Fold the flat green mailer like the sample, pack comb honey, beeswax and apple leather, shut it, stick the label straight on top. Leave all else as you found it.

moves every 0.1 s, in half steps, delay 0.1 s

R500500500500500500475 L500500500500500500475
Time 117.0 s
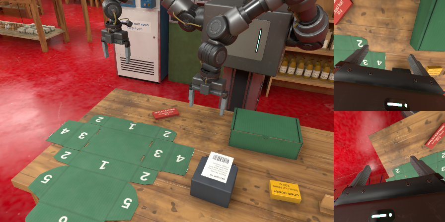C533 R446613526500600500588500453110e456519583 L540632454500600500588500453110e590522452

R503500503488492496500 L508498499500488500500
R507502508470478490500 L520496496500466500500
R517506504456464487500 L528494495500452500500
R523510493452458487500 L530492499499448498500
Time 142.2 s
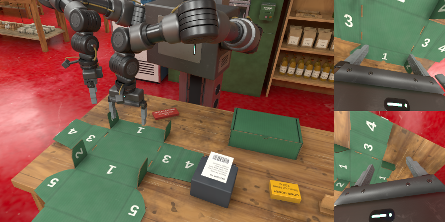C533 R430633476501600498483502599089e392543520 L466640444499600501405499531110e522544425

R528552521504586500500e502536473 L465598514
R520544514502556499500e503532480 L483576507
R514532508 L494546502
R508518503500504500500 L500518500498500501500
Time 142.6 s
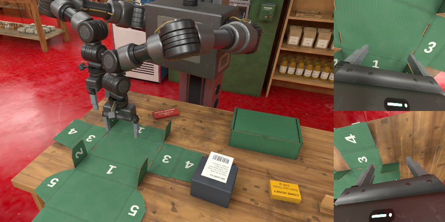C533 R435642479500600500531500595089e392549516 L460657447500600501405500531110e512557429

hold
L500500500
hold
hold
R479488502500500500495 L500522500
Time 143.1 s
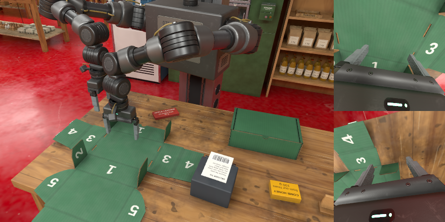C533 R436644480500600500531500595089e392551515 L460658447500600500405500531110e511559429

R457478504500498500500 L500542500
R442478501500488500500 L501544502
R441484497500474500500 L501528502
R441490491500452500500 L500512500
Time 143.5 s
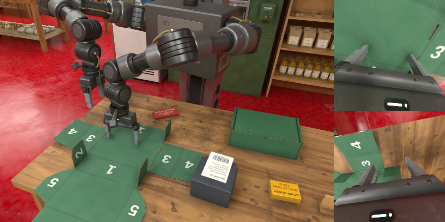C533 R427641480500600500526500597084e389550521 L460665447500600500405500531109e510564429

R440494485497434499500 L499510503
R441500480497422499500e490496523 L487510516
R442504478497420499500 L474510534
R443510475498420501500 L465510548
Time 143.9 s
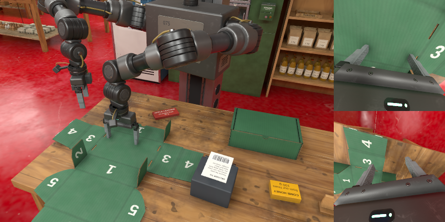C533 R416639477501600499480501598084e386549527 L459665448500600500405500531110e509564430

R446518476497422499500 L465510548
R449524475497422499500 L475510535
R451528474497422499500e503508490 L486508520
R457534472497420499500e506510483 L496494506
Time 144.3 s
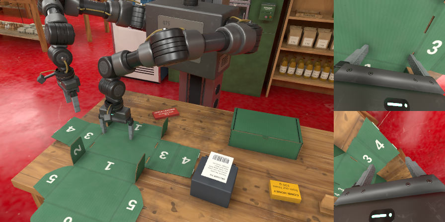C533 R405643472503600499433503574084e385551527 L453665455500600499405500531109e504566436

R466542473496424500500e507516478 L506476500
R477550479498446501500 L533454479
R488550485498470501500 L566444459501500502475
R496534491498488501500 L590450445e584446429
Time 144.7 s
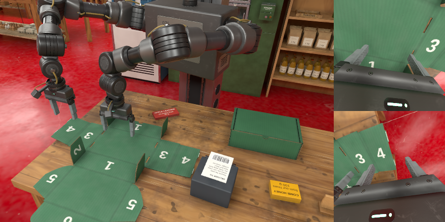C533 R398652467504600499407504537084e387554523 L456659453500600500405500531110e506562434

L602462443501502502500
L606474446501502502500
R501498502500500500500 L607482450503502501500
L608488447503502501500
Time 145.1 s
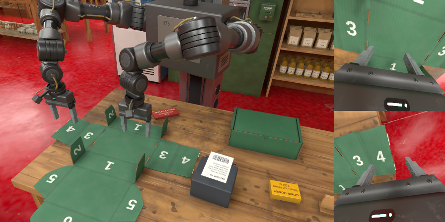C533 R398655467504600498406504534084e387557521 L477652442498600500405498532085e524553420

L608494447
L609500449501502502500e608490458
R500500500 L608506452
L608518452501502502500
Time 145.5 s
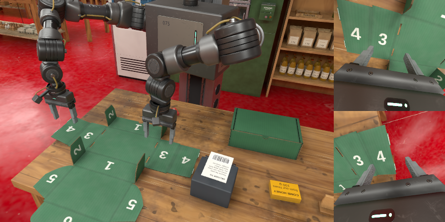C533 R399655466504600499406504534084e387557521 L498651431496600501406496534085e546551409

L601530456
L572530470
L539524485
L513512495
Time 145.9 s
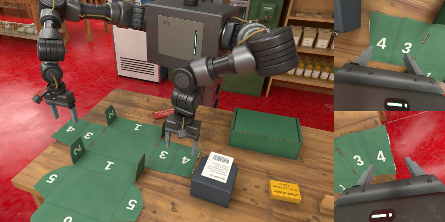C533 R399655466504600499406504534084e387557521 L516656424495600502406495534085e567555403

hold
hold
hold
hold
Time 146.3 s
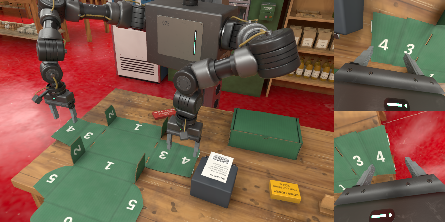C533 R398655466504600499406504534084e387557521 L517657424496600502406495534085e568556402

hold
R515514488500498500500 L517508493
R530528478 L531520486500498500500
R531536479 L529534487e519520495
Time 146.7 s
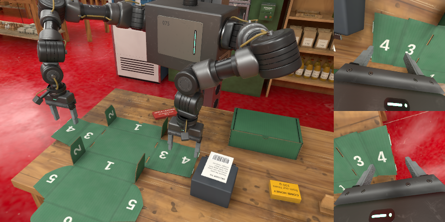C533 R400657465504600499406505534084e387557520 L519658423496600502406496534085e569556402

R521534488 L510540494
R509524496 L496534501
R506514500 L490522506
R509502496 L485508506
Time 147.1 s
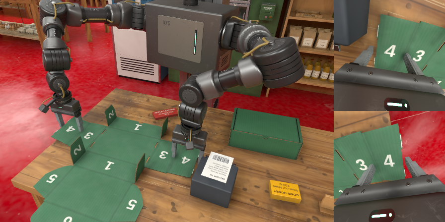C533 R404663463504600499406504533084e389562515 L521665421496600502406496533085e571561401

R517500493 L481506507
R512500493 L483506507
hold
hold
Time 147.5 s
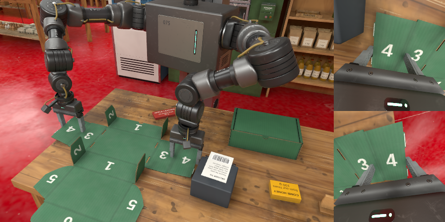C533 R406663462503600499406504533085e390562514 L519665422497600501406497533086e568561401

hold
R504502499501498504500 L491502504498500494500
R504504499503498507500 L491500504495500487500
R504504499505500513500 L491496504493500483500
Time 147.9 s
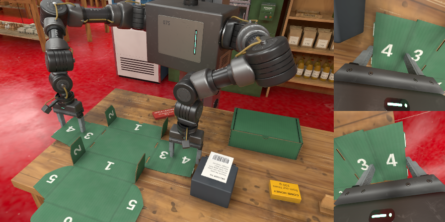C533 R406663462501600500406501533086e390562514 L519665422500600500406500533086e566561402

R503502497503500514500 L489492504494500485500
R510486494501500502500 L486476503500500500500
R517468493494500485496 L481458505507500519496
R525450492489500466500 L477442507513500540500
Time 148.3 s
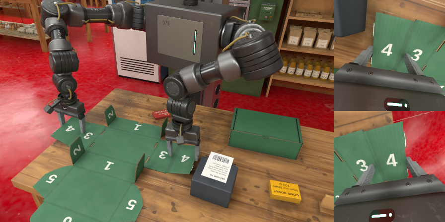C533 R406662462496600502406495534086e393561510 L518661422506600498406506533087e558558403

R531442492483498451500 L473438513518500553491e641492492
R538442487479498440494 L465438514522500562500
R537450485478500438491 L458448514522502562495
R529474487482500447500 L461476511518500551500
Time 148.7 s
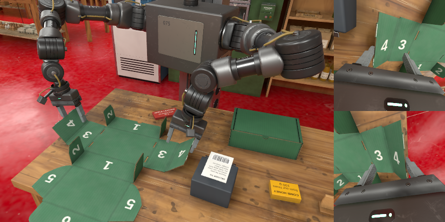C533 R412651460527596491410529531074e386560522 L514650424472596510410470531075e583556402

R528494489487500462495 L466500511513500538495
R527486492492500480500 L469488510507500523500
R531460490497500493495e503482501 L469460510504500509495
R544438485501500502500e512458487 L457438517499500498500
